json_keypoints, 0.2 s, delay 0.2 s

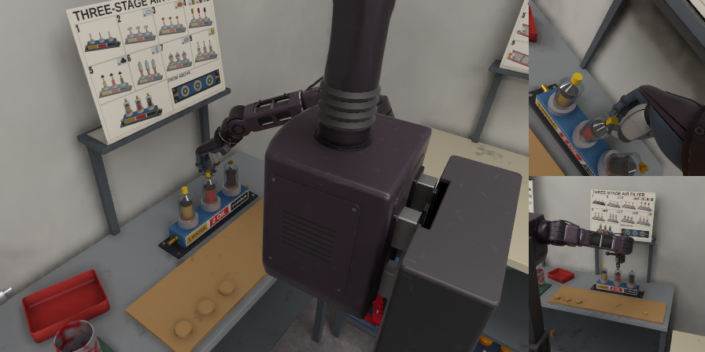R 543 -334 181, 0 0 -100, 99 17 0, 9, tips 13 29 104, 20 51 105, 5 50 105, -8 35 50, -18 33 46. Base. Camera -91 410 852, 42 -70 -58, -85 -53 2
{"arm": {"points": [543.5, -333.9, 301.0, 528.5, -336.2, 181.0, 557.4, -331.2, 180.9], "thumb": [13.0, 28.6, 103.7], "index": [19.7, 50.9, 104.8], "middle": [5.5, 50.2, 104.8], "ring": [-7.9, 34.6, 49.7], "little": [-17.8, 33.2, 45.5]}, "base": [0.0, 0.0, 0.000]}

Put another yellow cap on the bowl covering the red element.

{"arm": {"points": [543.7, -334.1, 300.8, 529.7, -336.2, 180.8, 556.6, -331.5, 180.7], "thumb": [12.0, 28.6, 103.7], "index": [19.3, 49.4, 104.3], "middle": [5.4, 49.4, 104.2], "ring": [-8.0, 34.3, 49.9], "little": [-17.5, 33.2, 45.4]}}
